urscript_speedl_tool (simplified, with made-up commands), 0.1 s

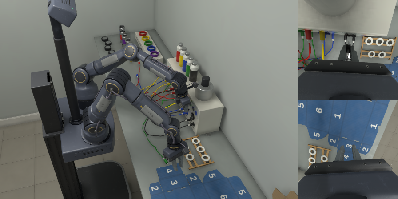R 138 1140 856, 16 96 -21, -81 1 -59, 24. L 212 1142 1261, 25 97 7, 28 0 -96, 13. Base. Camera 1301, 0 65 76, 100 0 0

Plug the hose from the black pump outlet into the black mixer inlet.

right: speedl(in_tool([0.103, 0.070, 0.039, -0.09, -0.04, 0.20]), a=5)
right: rq_move(199)
left: speedl(in_tool([0.011, -0.003, 0.007, 0.00, 0.00, 0.00]), a=5)
left: rq_move(255)
set_base([0.000, 0.000, 0.00])
